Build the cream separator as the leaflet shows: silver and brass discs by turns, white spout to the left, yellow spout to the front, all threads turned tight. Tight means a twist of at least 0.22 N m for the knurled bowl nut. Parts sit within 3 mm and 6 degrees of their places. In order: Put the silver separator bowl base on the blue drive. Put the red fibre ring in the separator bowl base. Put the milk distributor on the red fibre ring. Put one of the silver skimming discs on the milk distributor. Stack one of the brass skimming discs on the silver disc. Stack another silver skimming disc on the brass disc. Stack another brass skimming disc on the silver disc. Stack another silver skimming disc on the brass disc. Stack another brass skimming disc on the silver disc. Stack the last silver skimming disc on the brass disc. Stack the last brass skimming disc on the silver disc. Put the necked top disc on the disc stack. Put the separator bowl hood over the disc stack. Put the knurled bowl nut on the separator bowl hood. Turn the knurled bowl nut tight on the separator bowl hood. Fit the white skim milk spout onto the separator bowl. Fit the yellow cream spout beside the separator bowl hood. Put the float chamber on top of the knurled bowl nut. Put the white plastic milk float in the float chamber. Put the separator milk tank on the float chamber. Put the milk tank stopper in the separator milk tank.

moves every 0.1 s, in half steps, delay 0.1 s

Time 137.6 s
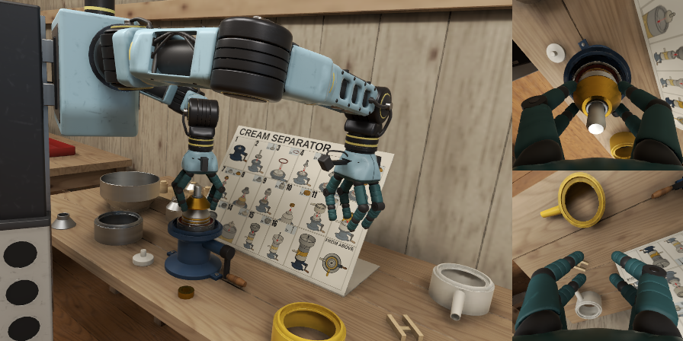C513 R554563426500600501451499587037t519474632i519527631m481526631r481475631e500496372 L473579474499600499592501538053t519534631i519465631m481465631r481534631e450521548

L498524500i499517497m499518497r499484497
L498516500i499517497m499518497r499484497
Li499517497m499517497r499484497
L496504501i499517497m499517497r499484497
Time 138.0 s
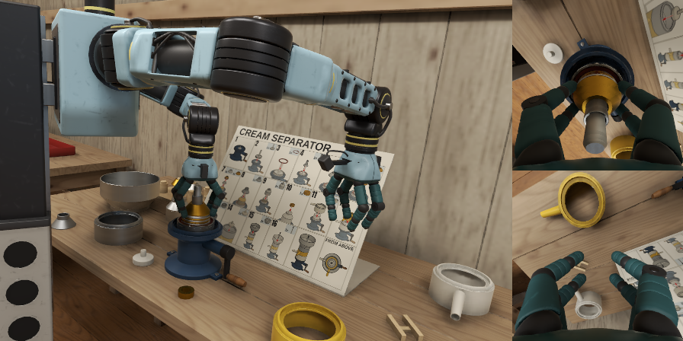C513 R554563426500600501451499587037t519474632i519527631m481526631r481475631e500496372 L473582474499600499592501538053t519534631i519465631m481465631r481534631e449522547

Li499517497m499517497r499484497
Li499517497m499517497r499484497
Li499517497m499517497r499484497
Li499517497m499517497r499484497
Lt500495500i499509499m499509499r499492499
L498498502t500499500i500499500m500499500r500499500
Lt500502500i500498500m500498500r500502500
Lt500504500i500496500m500496500r500504500
L498486500t500506500i500495500m500495500r500506500
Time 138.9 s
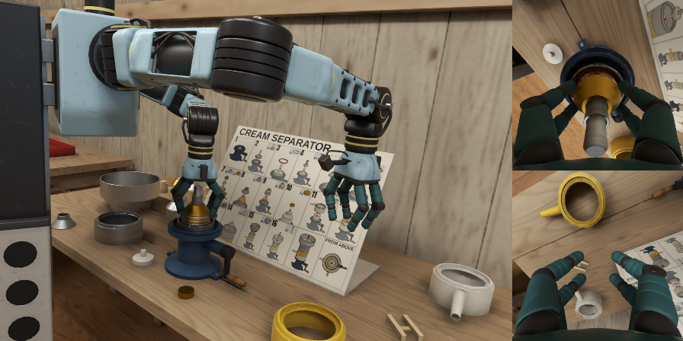C513 R554563426500600500451499587037t519474632i519527631m481526631r481475631e500496372 L473583474499600499592501538057t519536631i519463631m481463631r481536631e449522547

L498468500t499506500i500495500m500495500r500506500
L498442500t499503500i500498500m500497500r500503500
L498416500m500499500
L497400506500498500500
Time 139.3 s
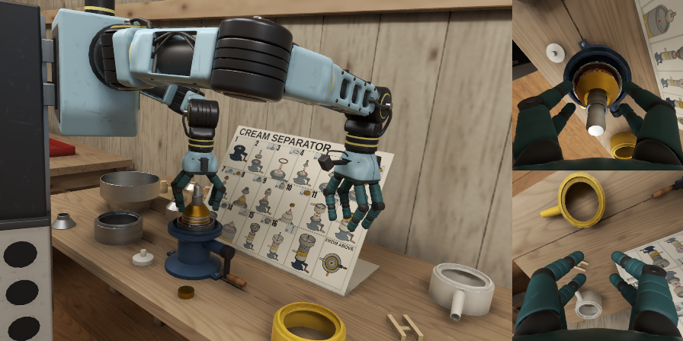C513 R554563426500600500451499587037t519474632i519527631m481526631r481475631e500496372 L473577474500600499592501538067t518541631i519459631m481458631r481541631e450521548

L494394513
L489410545500494500500
L483440590500490500500
L477472630502488500500
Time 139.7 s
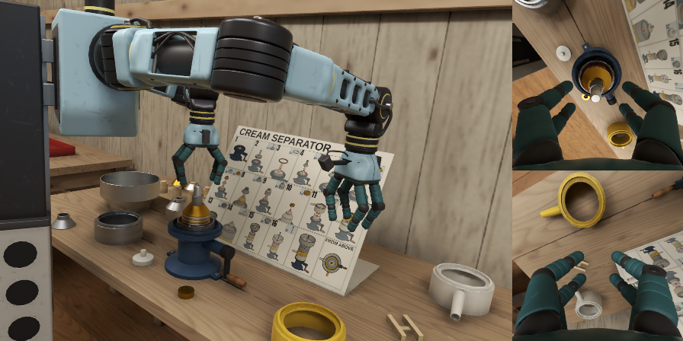C513 R554563425500600501451499587037t519474632i519527631m481526631r481475631e500496372 L472561478500600499592501540067t518541631i519459631m481458631r481541631e451515550

L471496655502486502500
L470510665502484502500
L470520665502484502500
L470524665502484502500
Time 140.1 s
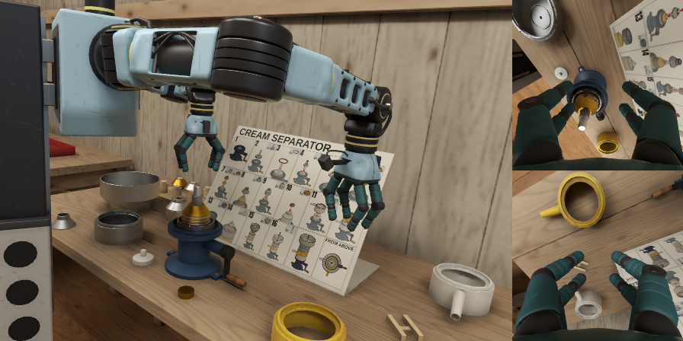C513 R554563426500600501451499587037t519474632i519527631m481526631r481475631e500496372 L469560502500600498588501547067t518541631i519459631m481458631r481541631e438513569

L470528665502484500500
L468530667502484500500
L468532667502484500500
L468532665502484500500
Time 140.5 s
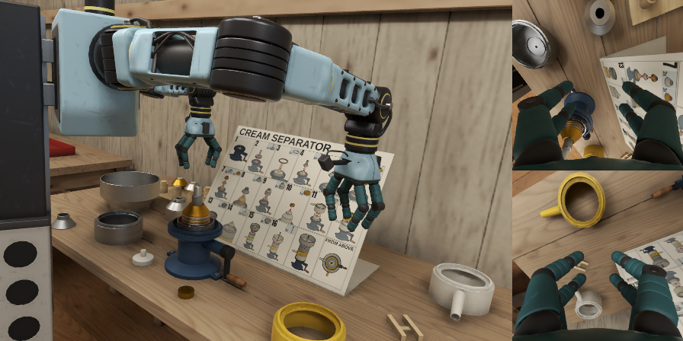C513 R554563425500600501451499587037t519474632i519527631m481526631r481475631e500496372 L465564525500600498584501554067t518541631i519459631m481458631r481541631e415512584

L470532665504484501500
L470534665504484501500
L470536665504484501500
L470538663502484500500
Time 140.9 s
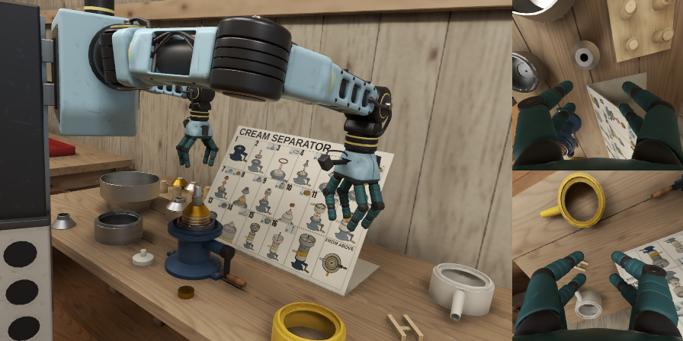C513 R554563426500600501451499587037t519474632i519527631m481526631r481475631e500496372 L460570555500600499579501562067t518541631i519459631m481458631r481541631e393509589

L470538663502482500500
L470542663502484498500
L470544663502484498500
L469550659504484499500
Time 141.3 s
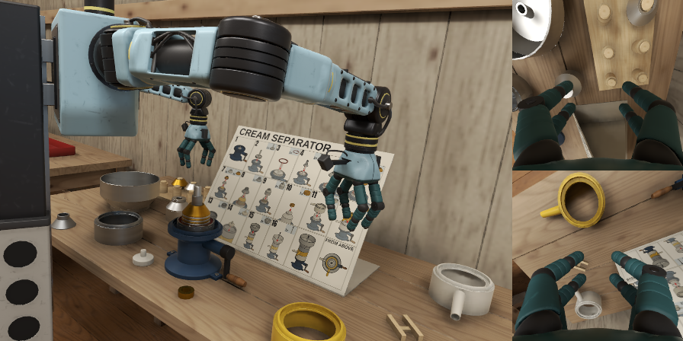C513 R554563426500600501451499587037t519474632i519527631m481526631r481475631e500496372 L456577582500600499573501569067t518541631i519459631m481458631r481541631e382506589

L471554657504484501500
L472562652504484501500
L473570642502484498500e532518503
L479574618502486498500
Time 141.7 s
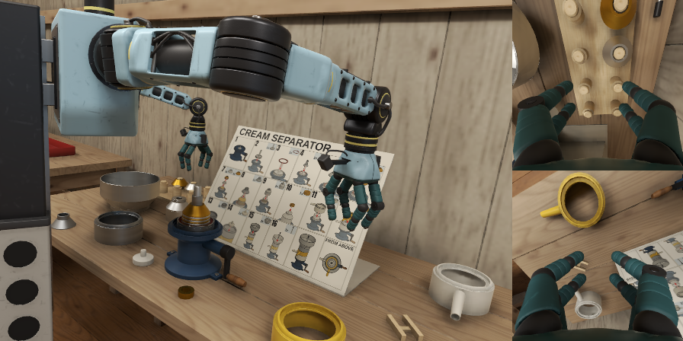C513 R554563426500600500451500587037t519474632i519527631m481526631r481475631e500496372 L451586607500600499566501575067t518541631i519459631m481458631r481541631e380508588

L483572587504488499500
L490560553504492499500
L494542527
L497522510
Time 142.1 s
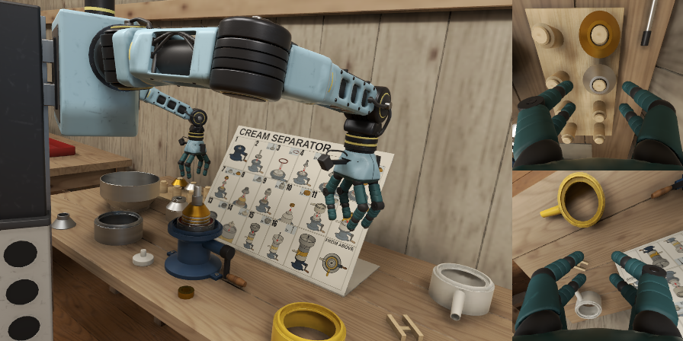C513 R554563426500600500451500587037t519474632i519527631m481526631r481475631e500496372 L449596620500600499562501579067t518541631i519459631m481458631r481541631e386511588

hold
L498502500502498500500
hold
hold
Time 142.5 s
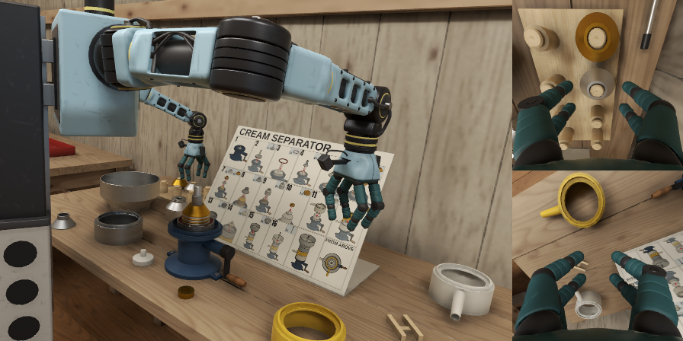C513 R554563426500600500451500587037t519474632i519527631m481526631r481475631e500496372 L449599622500600500561500579067t518541631i519459631m481458631r481541631e387512588

L500500498
hold
L498502498
L498518498
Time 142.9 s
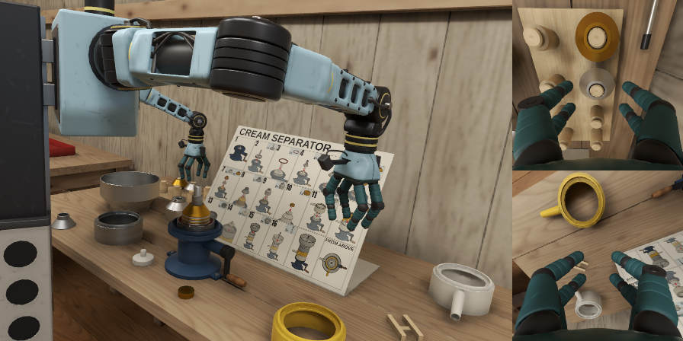C513 R554563426500600500451500587037t519474632i519527631m481526631r481475631e500496372 L449599622500600500560500580067t518541631i519459631m481458631r481541631e387512588

L498538498
L500558498
L500564500
L498550498
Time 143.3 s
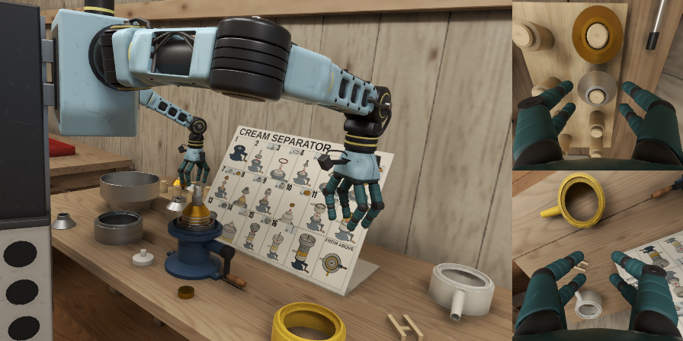C513 R554563426500600500451500587037t519474632i519527631m481526631r481475631e500496372 L449604622500600500560500580067t518541631i519459631m481458631r481541631e389515588

L498530500
hold
L498504498
hold
